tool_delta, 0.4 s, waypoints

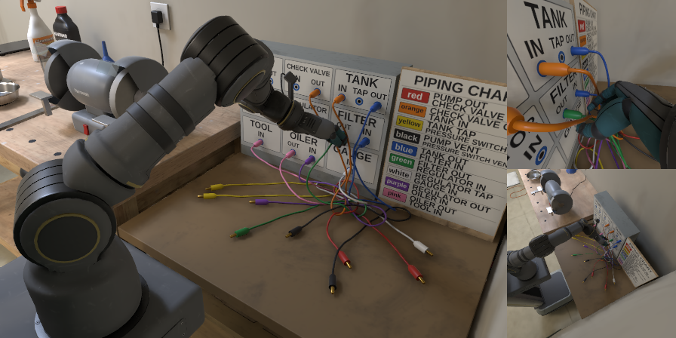R 178 402 802, 52 68 52, 71 0 -71, 16, tips 13 19 104, 13 59 105, 6 37 62. Base. Camera 550, 0 51 86, 100 1 0

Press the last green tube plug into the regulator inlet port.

R509500458505500495501t500500500i500501501m500500500 B500500500
